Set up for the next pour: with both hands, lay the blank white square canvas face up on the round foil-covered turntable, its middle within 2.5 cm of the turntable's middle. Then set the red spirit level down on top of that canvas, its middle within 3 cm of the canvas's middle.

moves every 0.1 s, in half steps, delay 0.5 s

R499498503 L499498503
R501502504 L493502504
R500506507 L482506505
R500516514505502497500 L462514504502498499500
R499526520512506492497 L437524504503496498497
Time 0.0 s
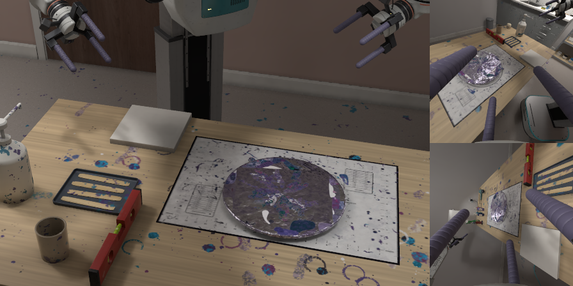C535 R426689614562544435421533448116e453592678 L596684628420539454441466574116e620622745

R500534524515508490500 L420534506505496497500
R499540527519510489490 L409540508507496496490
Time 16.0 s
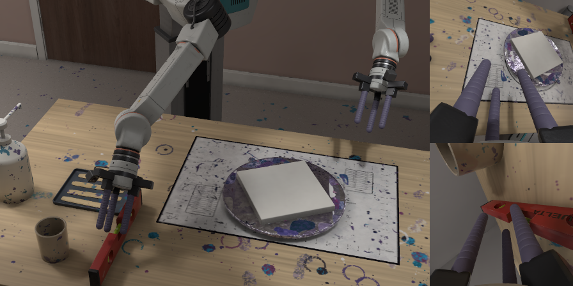C535 R445751512484565426464566566049e498668640 L609727595473564428408462501058e635668737

hold
R501498504
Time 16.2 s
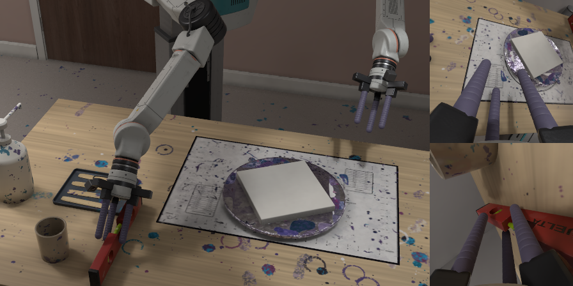C535 R444756510484565426464566566049e495672638 L609727595473564428408462501058e635668737

R501496504500500500468
hold
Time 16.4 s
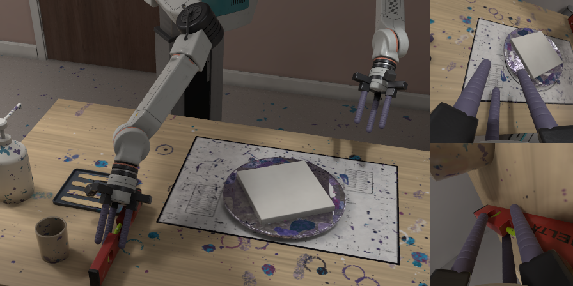C535 R444758509484565426464566566049e493674637 L609727595473564428408462501058e635668737

hold
hold
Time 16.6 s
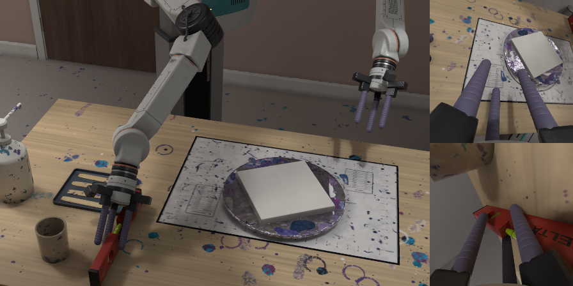C535 R444759509484565426464566566049e493674637 L609727595473564428408462501058e635668738

hold
R501492504
R501482504
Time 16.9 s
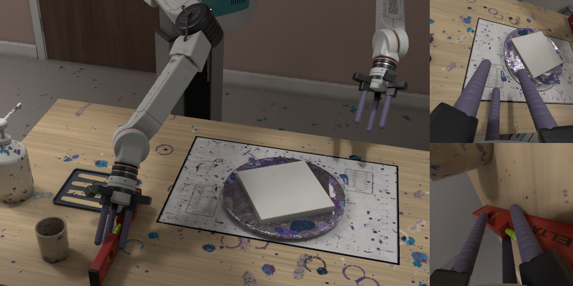C535 R444759509484565426464566566049e493674637 L609727595473564428408462501058e635668737

R509460506e512484507
R518446512
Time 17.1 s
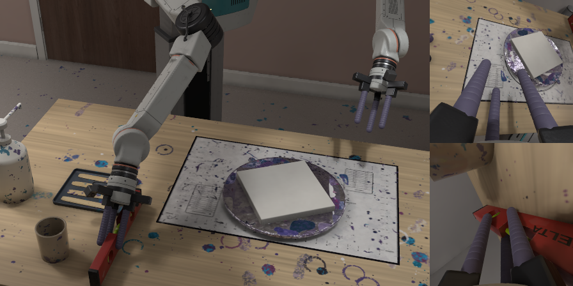C535 R444758509484565426464566566034e493674637 L609727595473564428408462501058e635668737

R523450516
R522466514 L501496504
R512484511
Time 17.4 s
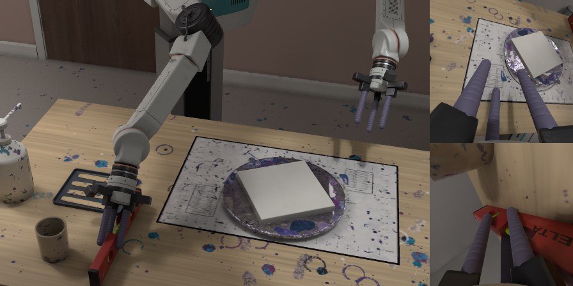C535 R444758509484565426464566566034e493674637 L609727595473564428408462501058e635668737

hold
hold
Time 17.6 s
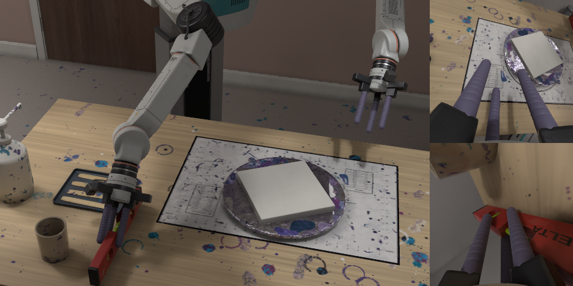C535 R444755509484565426464566566034e494673637 L609727594473564428408462501058e635668738

hold
hold
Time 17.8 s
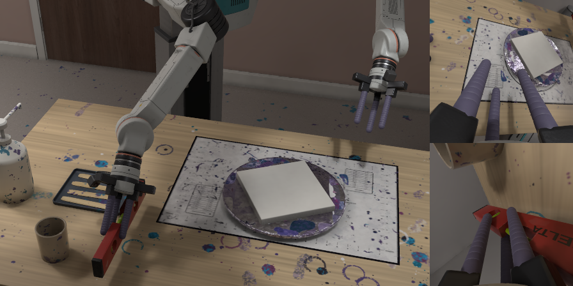C535 R447750510484565426464566566034e497669639 L609727595473564428408462501058e635668738

hold
hold
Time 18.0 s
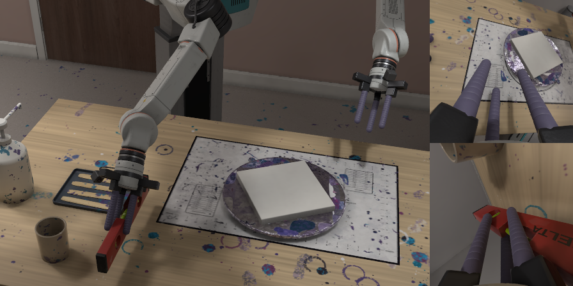C535 R449748511484565426464566566034e499667640 L609727595473564428408462501058e635668738

hold
R500494507
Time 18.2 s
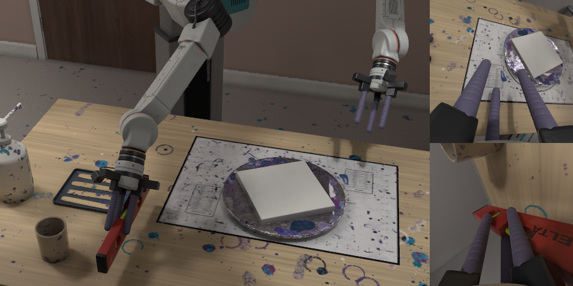C535 R449749511484565426464566566034e499667640 L609727594473564428408462501058e635668737

hold
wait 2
Re492496496
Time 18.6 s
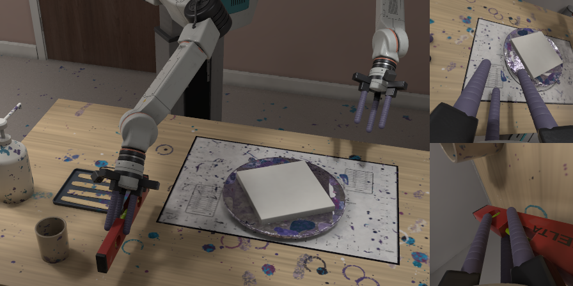C535 R449748511484565426464566566034e499667640 L609727595473564428408462501058e635668738

Re480476492
R499496506e472466490
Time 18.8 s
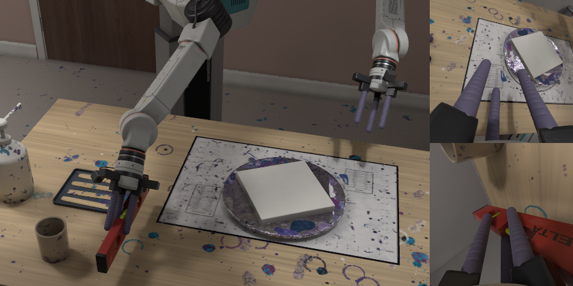C535 R449748511484565426464566566034e499667640 L609727594473564428408462501058e635668738

Re465464487
Re462460490
Re459462489
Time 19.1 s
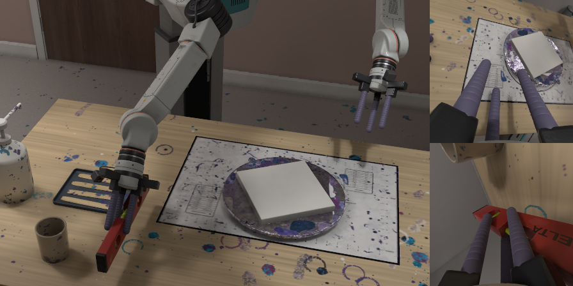C535 R449748511484565426464566566034e499667640 L609727595473564428408462501058e635668738

Re460468491
Re460472491
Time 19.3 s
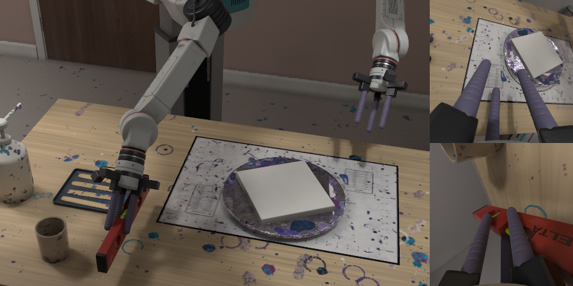C535 R449748511483565426464566566034e497665639 L609727594473564428408462501058e635668737

Re460476491
Re461478492
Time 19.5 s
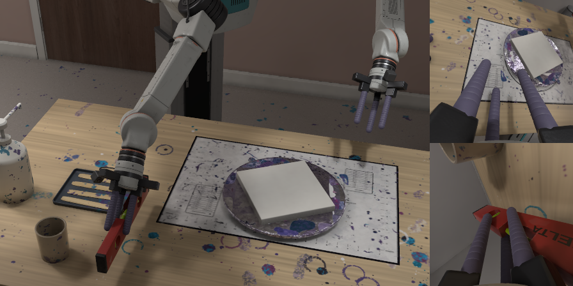C535 R448749511483565426464566566034e494661639 L609727594473564428408462501058e635668737

R501496509e463482491
Re468486492
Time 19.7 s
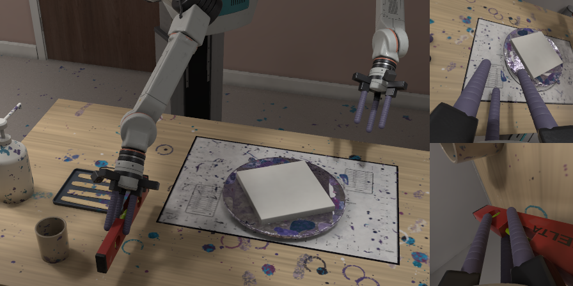C535 R449748511483565426464566566034e490656638 L609727594473564428408462501058e635668737

Re469488494
Re471492493
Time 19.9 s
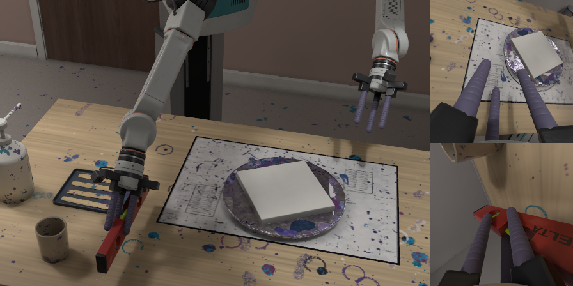C535 R449748511483565426464566566034e487653637 L609727594473564428408462501058e635668737

Re471492493
hold
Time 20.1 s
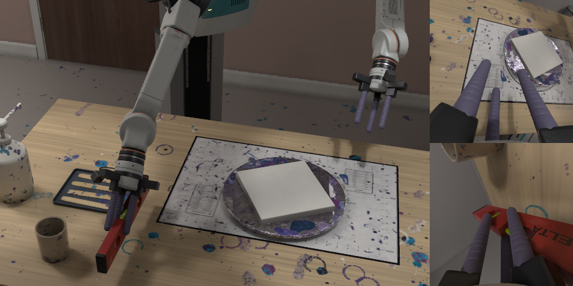C535 R449748510483565426464566566034e484651636 L609727594473564428408462501058e635668737

Re477496494
hold
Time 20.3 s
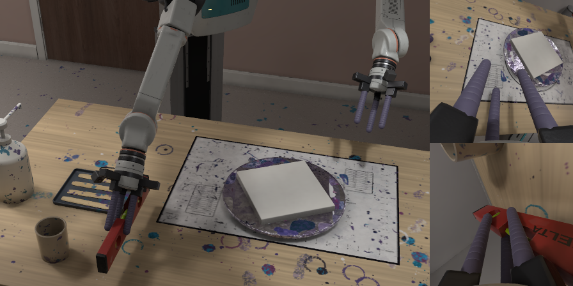C535 R449748510484565426464566566034e482650636 L609727594473564428408462501058e635668737

Re481500493
hold
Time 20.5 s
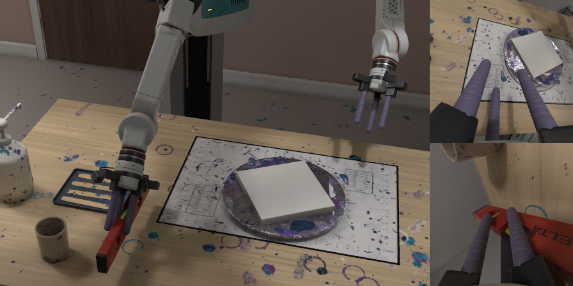C535 R449748511484565426464566566034e480649636 L609727594473564428408462501058e635668737

Re482500495
hold
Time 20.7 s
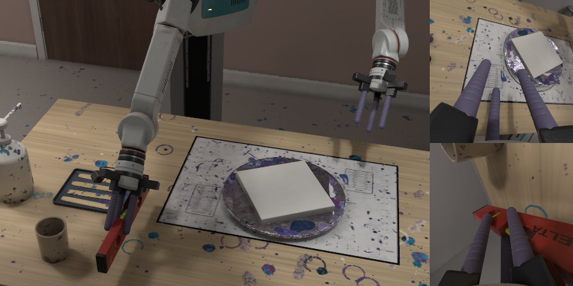C535 R449748511484565426464566566034e479648636 L609727594473564428408462501058e635668737

hold
Re485500496
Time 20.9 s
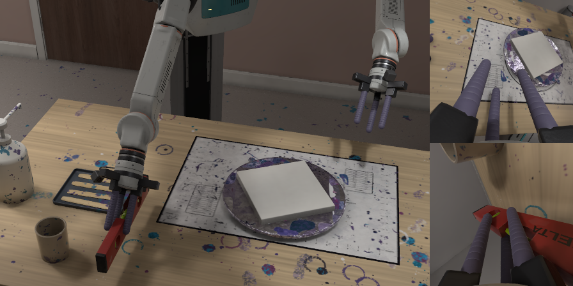C535 R449748511484565426464566566034e478647636 L609727594473564428408462501058e635668737

hold
hold
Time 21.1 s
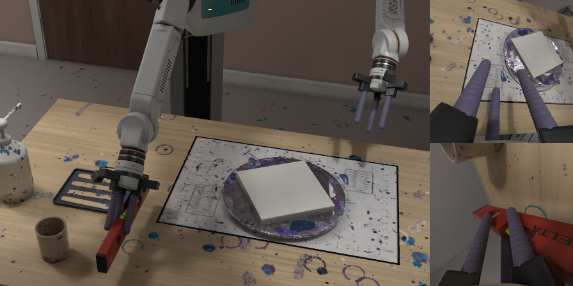C535 R449748511484565426464566566034e478647636 L609727594473564428408462501058e635668737

hold
Re489504495
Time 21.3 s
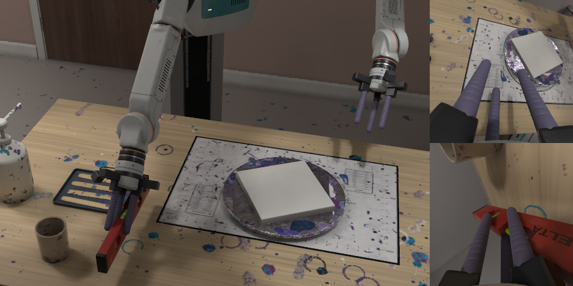C535 R449749511484565426464566566034e477647635 L609727594473564428408462501058e635668737

hold
hold
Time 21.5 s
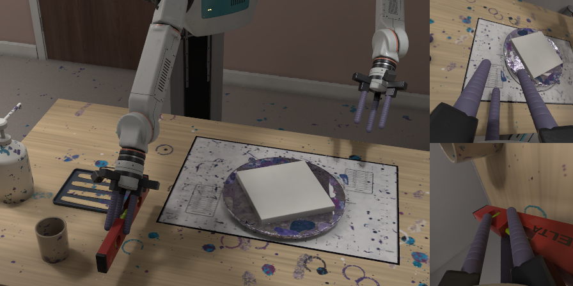C535 R449748511483565426464566566034e476646635 L609727594473564428408462501058e635668737

Re488504496
hold
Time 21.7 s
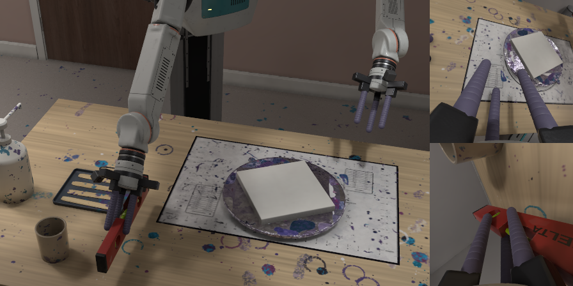C535 R449749511484565426464566566034e476646635 L609727594473564428408462501058e635668737

hold
R513492508
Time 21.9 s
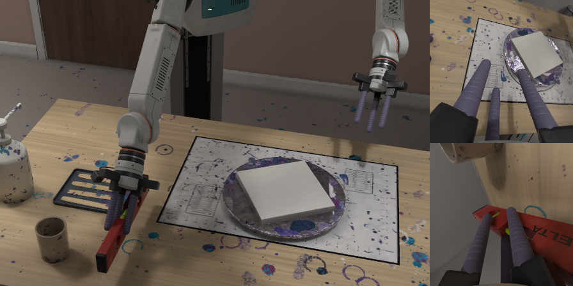C535 R449749511484565426464566566034e476646635 L609727594473564428408462501058e635668737

R530490516500498500500e519498504
R556486525501496502500e537490512
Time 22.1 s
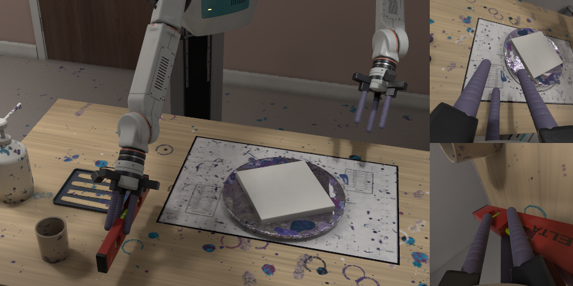C535 R449749511484565426464566566034e476646635 L609727594473564428408462501058e635668737

R577484532501492502500e547484519
R595484537500488500500e549482523
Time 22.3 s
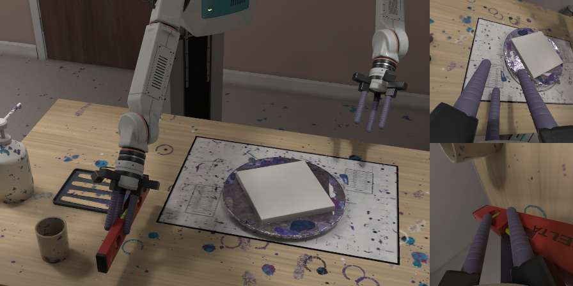C535 R449749511484565426464566566034e475646635 L609727594473564428408462501058e635668737

R602484540500484500500e543480524
R604484541502484499500e541480525
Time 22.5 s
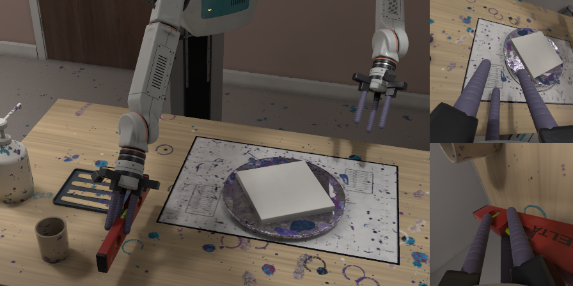C535 R450749511484565426464566566034e475645636 L609727594473564428408462501058e635668737

R604484541502482499500e538482525
R604484541500482500500e537482526
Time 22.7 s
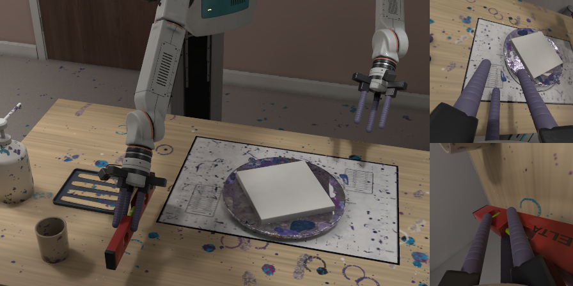C535 R455748514485565426463566565034e479643637 L609727594473564428408462501058e635668737

R604486541500482500500
R604486541502482499500
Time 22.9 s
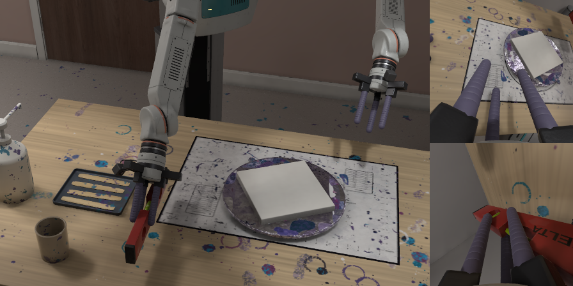C535 R465746518488565425459566564034e485641640 L609727595473564428408462501058e635668738

R603488539502482499500
R604490541502482499500
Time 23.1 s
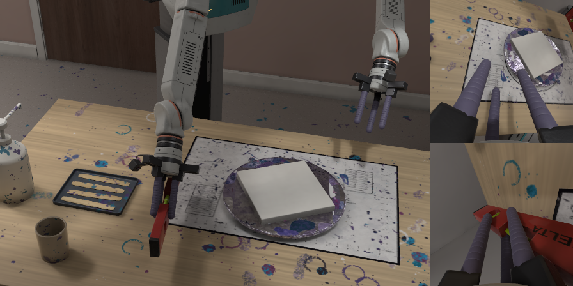C535 R477745522493565425456566561034e490637644 L609727595473564428408462501058e635668737

R604490541500482500500
R603490542500482500500
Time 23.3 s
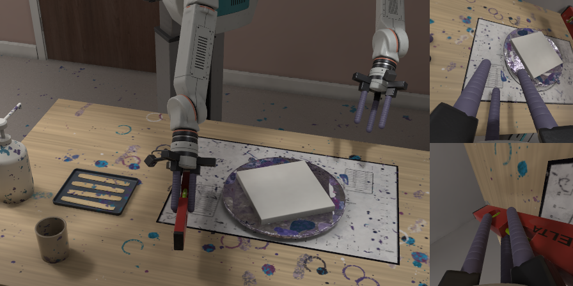C535 R489744527498565424451566558034e495635648 L609727595473564428408462501058e635668737

R603494542502482499500
R600496541502484499500
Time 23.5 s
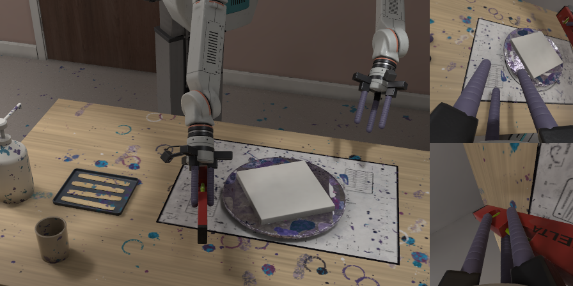C535 R500743531503565424448566554034e499632651 L609727595473564428408462501058e635668737

R600498541500486500500
R591500538500490500500
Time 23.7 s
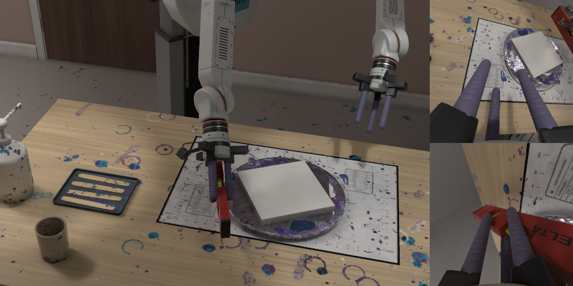C535 R512742535508565425444566551034e502631655 L609727595473564428408462501058e635668737

R578504534500494500500
R553512525
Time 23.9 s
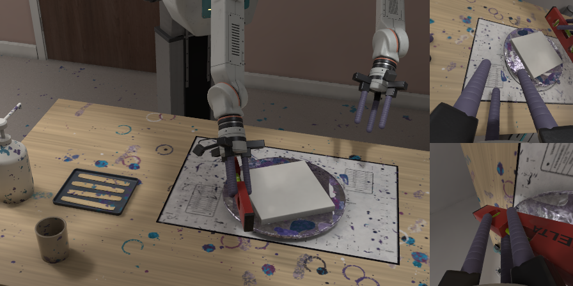C535 R524742540513565425440566547034e507631658 L609727595473564428408462501058e635668737

R530518516
R512518507501498497500
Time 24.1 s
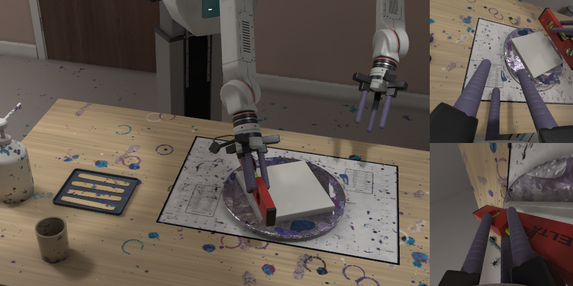C535 R535742544518566427438565543034e510631662 L609727595473564428408462501058e635668737

R501516502
R497508502
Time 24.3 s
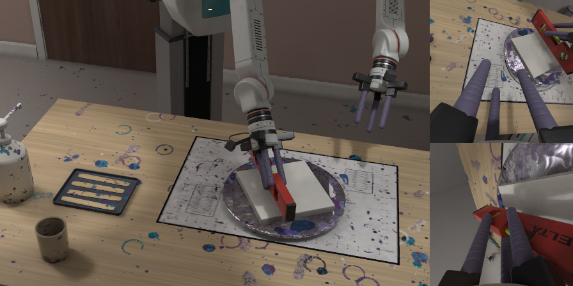C535 R546742549521565427436565540034e516632666 L609727595473564428408462501058e635668737

R497500502
R498498504
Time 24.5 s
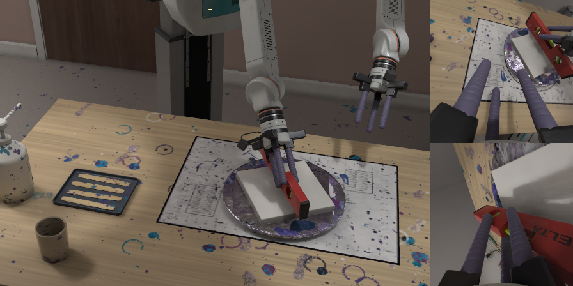C535 R552744552521565427435565540034e520635669 L609727595473564428408462501058e635668737

hold
hold
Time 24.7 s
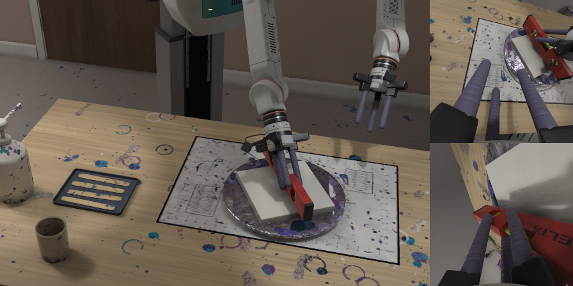C535 R554746552522565427436566539034e521637669 L609727595473564428408462501058e635668737

hold
hold
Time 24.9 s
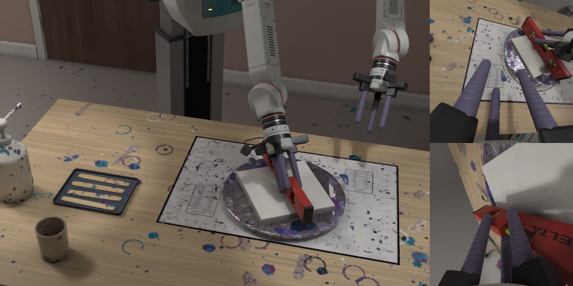C535 R554748552523565428436566539034e521638669 L609727595473564428408462501058e635668737

hold
R496500501
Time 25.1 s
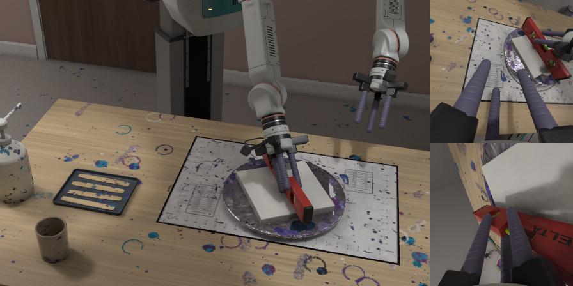C535 R554748552523565428436566539034e521638668 L609727595473564428408462501058e635668737

R494500499
hold
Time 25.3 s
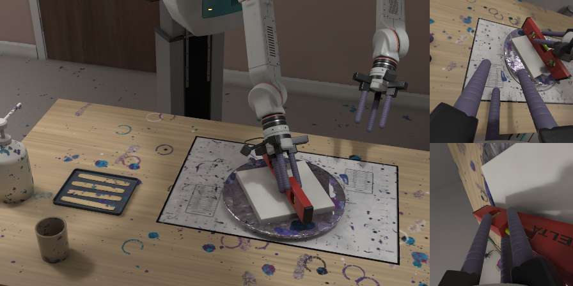C535 R554748552523565427436566539034e521638669 L609727595473564428408462501058e635668737

hold
R498500501501500502515
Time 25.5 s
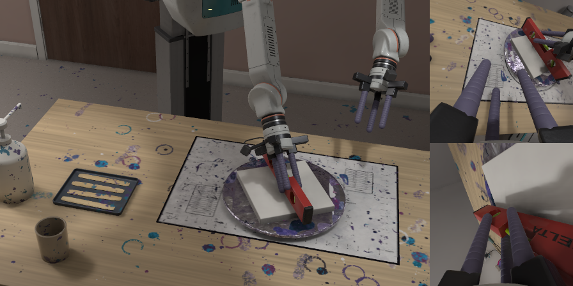C535 R554748552523565427436566539034e522638669 L609727595473564428408462501058e635668737

hold
R498502501
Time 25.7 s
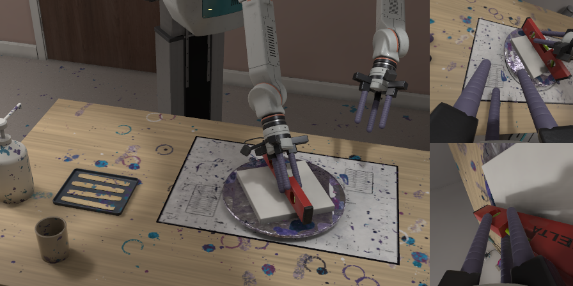C535 R554748552523565427436566539034e522639669 L609727595473564428408462501058e635668737

hold
R498498501
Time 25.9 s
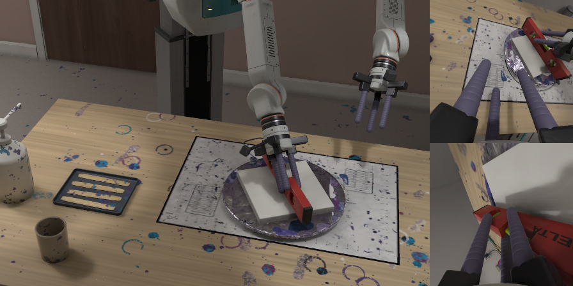C535 R554748552523565427436566539034e521639668 L609727595473564428408462501058e635668737

R498494504
R496488508
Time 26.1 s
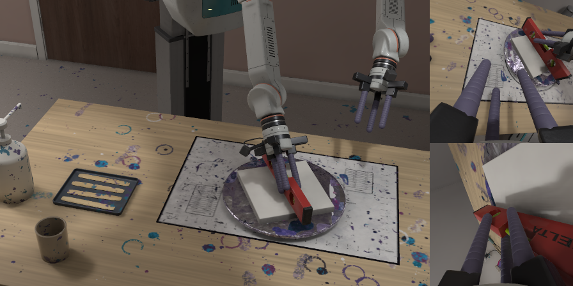C535 R554748552522565427436566539034e522639669 L609727595473564428408462501058e635668737

R496490508e494496494
Re491500489
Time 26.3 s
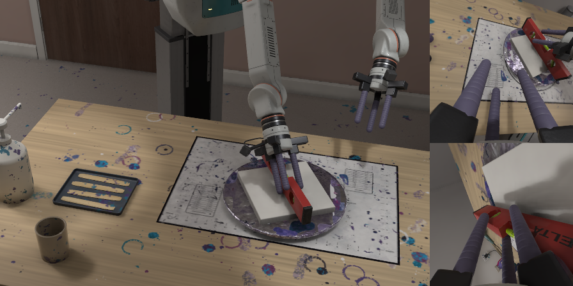C535 R554749552522565427435566539049e522639668 L609727595473564428408462501058e635668737

Re488502486
hold
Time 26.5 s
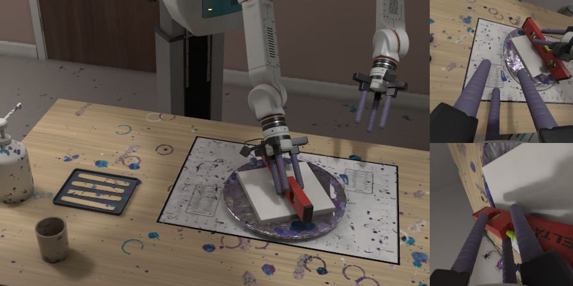C535 R554749552522565428435565539049e522639668 L609727595473564428408462501058e635668737

Re490502485
hold
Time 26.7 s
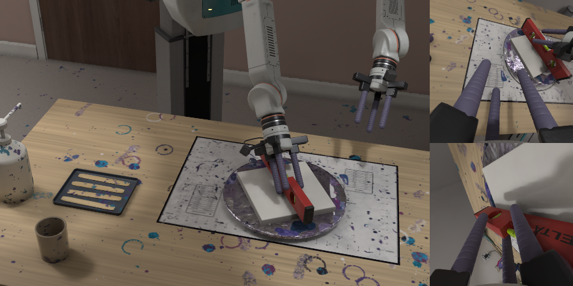C535 R554748552522565428435565539049e521638669 L609727595473564428408462501058e635668737

Re488502486
Re486504483
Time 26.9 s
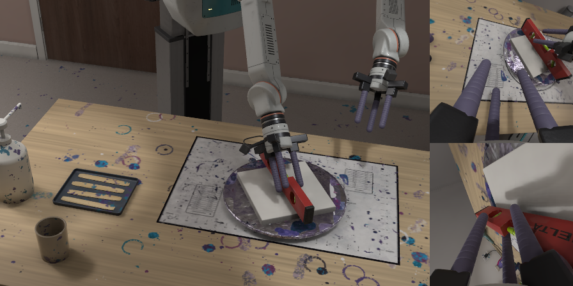C535 R554747553522565428435565539049e520637668 L609727595473564428408462501058e635668737

Re487502485
Re488502486
